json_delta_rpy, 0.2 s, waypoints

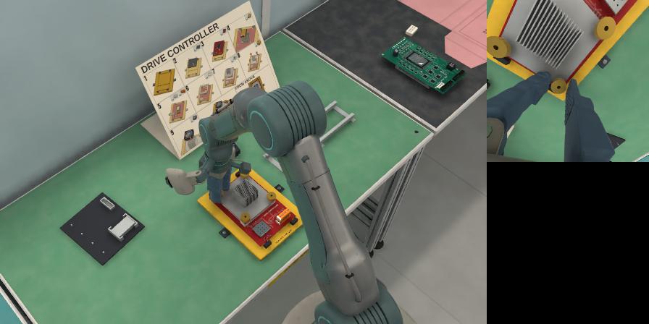R 544 -47 52, -4 10 -99, -43 90 10, 31. Base. Camera -120 407 1273, 46 -38 -80, -63 -78 1

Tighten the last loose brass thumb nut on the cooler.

{"arm": {"position": {"x": -5.1, "y": -4.9, "z": -0.3}, "rotation": {"roll": -0.6, "pitch": 0.1, "yaw": 28.5}}, "base": {"forward": 0.0, "left": -0.2, "turn_left": 0.0}}
